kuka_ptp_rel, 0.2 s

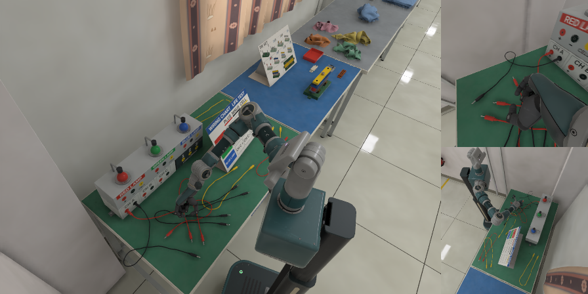R joints 84 53 -118 112 -90 22 -144, 416 -39 91, -43 43 -80, 85 49 -19, 11, tips 17 29 106, 17 66 108, 6 44 74, -10 40 66, -21 39 59. Torso joints 749. Base. Camera 135 476 1249, 19 -62 -76, -94 -35 5

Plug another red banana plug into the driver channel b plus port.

PTP_REL {A1 -1.39, A2 0.03, A3 -2.00, A4 1.45, A5 -6.86, A6 -4.26, A7 -2.28}
GRIP(11.3)
